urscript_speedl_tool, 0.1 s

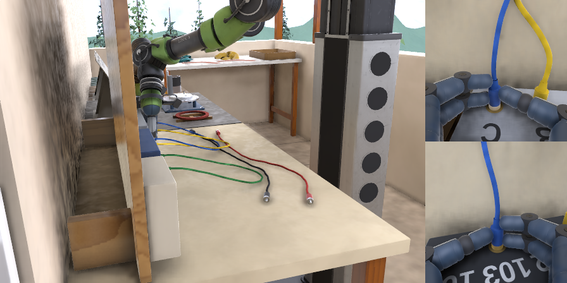R -242 333 1274, 0 97 -26, 33 -24 -91, 7, tips 0 -12 127, 12 12 130, -12 13 131. L -185 332 1082, -9 99 6, 18 8 -98, 7, tips 0 11 127, 12 -12 130, -12 -13 131. Base. Camera 395, -1 30 95, 100 3 0

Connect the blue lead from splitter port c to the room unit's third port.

speedl(in_tool([0.005, 0.001, 0.003, 0.00, 0.00, 0.00]), a=5) # right
rq_move(216) # right
set_thumb([0.000, -0.016, 0.003]) # right
set_index([0.000, 0.012, 0.003]) # right
set_middle([0.000, 0.010, 0.000]) # right
speedl(in_tool([0.000, 0.000, 0.000, 0.00, 0.00, 0.00]), a=5) # left
rq_move(215) # left
set_thumb([0.000, 0.015, 0.003]) # left
set_index([0.000, -0.013, 0.001]) # left
set_middle([0.000, 0.000, 0.000]) # left
set_base([0.000, 0.000, 0.00])
